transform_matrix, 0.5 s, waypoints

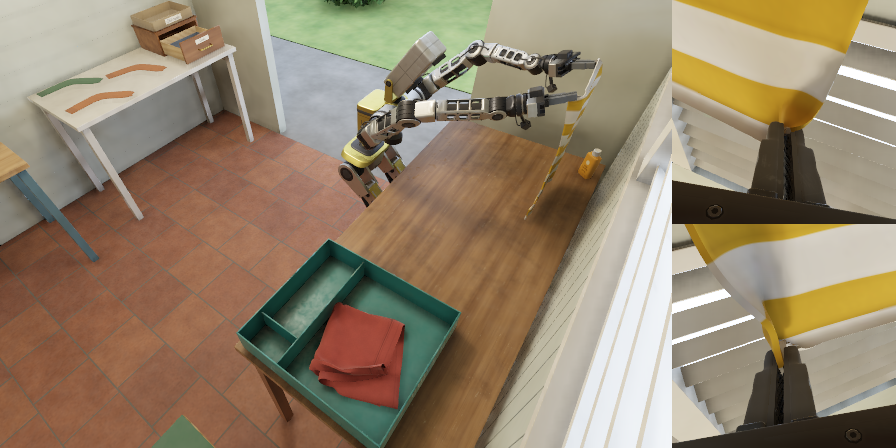R 703 -115 541, 89 30 34, -28 95 -9, 3. L 701 123 540, 90 -29 34, 27 96 9, 3. Base. Camera 813 -1368 1180, -44 51 -74, 79 61 -5
right matrix: 0.355 -0.283 0.891 0.703 0.018 0.955 0.296 -0.115 -0.935 -0.089 0.344 0.541; gripper: 0.003
left matrix: 0.348 0.272 0.897 0.701 -0.013 0.958 -0.286 0.123 -0.937 0.088 0.337 0.540; gripper: 0.003
base: 0.000 0.000 0.000

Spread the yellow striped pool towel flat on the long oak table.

right matrix: 0.391 -0.196 0.899 0.735 0.007 0.978 0.209 -0.118 -0.920 -0.075 0.384 0.535; gripper: 0.000
left matrix: 0.387 0.180 0.904 0.735 -0.004 0.981 -0.194 0.126 -0.922 0.072 0.381 0.536; gripper: 0.000
base: -0.001 0.000 -0.001
